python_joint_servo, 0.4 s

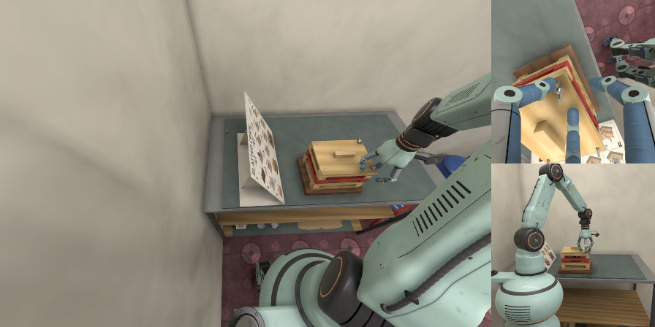R joints 39 19 116 4 41 -167, 334 -272 194, 1 0 -100, -57 82 0, 50, tips 0 -33 147, 29 17 147, -29 17 146. Torso joints 319. Base. Camera 39 207 737, 54 -3 -84, -5 -100 0
arm.servo_j([0.686, 0.331, 2.027, 0.074, 0.722, -2.919])
arm.gripper.move(0.050)
arm.move_thumb(0.000, -0.033, 0.147)
arm.move_index(0.029, 0.017, 0.147)
arm.move_middle(-0.029, 0.017, 0.146)
torso.move(0.319)
base.move(0.000, 0.000, 0.000)

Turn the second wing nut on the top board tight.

arm.servo_j([0.659, 0.274, 2.124, 0.071, 0.682, -2.890])
arm.gripper.move(0.051)
arm.move_thumb(0.000, -0.035, 0.147)
arm.move_index(0.029, 0.016, 0.147)
